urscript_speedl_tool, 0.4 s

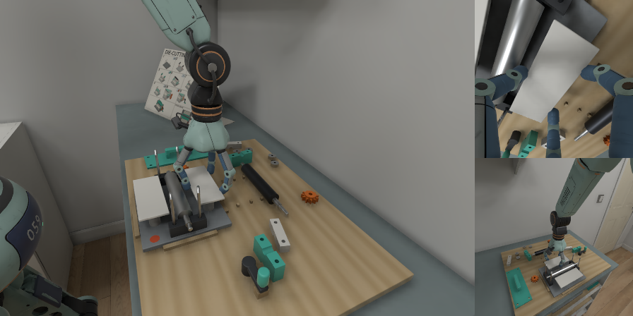R -60 322 469, -3 100 -1, 91 3 41, 76, tips 0 -45 148, 41 23 146, -41 23 147. Base. Camera 1237, 1 49 87, 100 -3 0

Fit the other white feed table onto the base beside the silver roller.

speedl(in_tool([0.000, 0.002, 0.003, 0.00, 0.00, 0.00]), a=5)
rq_move(145)
set_thumb([0.000, 0.000, 0.000])
set_index([0.003, 0.006, 0.001])
set_middle([-0.003, 0.008, 0.000])
set_base([0.000, 0.000, 0.000])
